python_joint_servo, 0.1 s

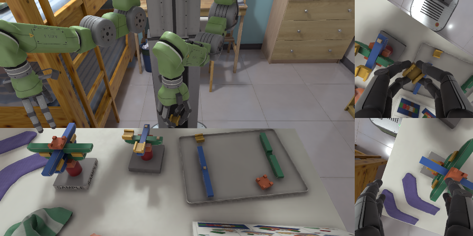R joints 35 -6 87 33 118 150 60, 448 -456 226, 0 0 -100, 92 39 0, 126, tips 18 -74 147, 18 74 147, -18 74 147, -18 -74 147. L joints -31 2 55 61 104 165 69, 468 -33 178, 0 1 -100, -39 92 1, 8, tips 19 11 146, 18 -13 146, -18 -13 146, -18 13 146. Torso joints 723. Base. Camera 1000 -44 688, -73 3 -69, 6 100 -3
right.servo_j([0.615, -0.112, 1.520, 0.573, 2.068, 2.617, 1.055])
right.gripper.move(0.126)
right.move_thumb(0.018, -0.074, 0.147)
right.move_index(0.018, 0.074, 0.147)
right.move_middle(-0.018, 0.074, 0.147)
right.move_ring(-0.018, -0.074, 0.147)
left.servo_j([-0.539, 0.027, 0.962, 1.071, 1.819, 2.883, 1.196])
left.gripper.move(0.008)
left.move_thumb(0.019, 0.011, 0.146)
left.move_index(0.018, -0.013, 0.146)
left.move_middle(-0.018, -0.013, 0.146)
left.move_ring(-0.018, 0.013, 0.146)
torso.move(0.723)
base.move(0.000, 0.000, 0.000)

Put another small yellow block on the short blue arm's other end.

right.servo_j([0.615, -0.111, 1.519, 0.572, 2.068, 2.617, 1.055])
left.servo_j([-0.634, 0.133, 0.885, 1.047, 1.831, 2.884, 1.444])
left.gripper.move(0.000)
left.move_thumb(0.018, 0.000, 0.141)
left.move_index(0.018, 0.004, 0.138)
left.move_middle(-0.018, 0.005, 0.138)
left.move_ring(-0.018, -0.004, 0.139)
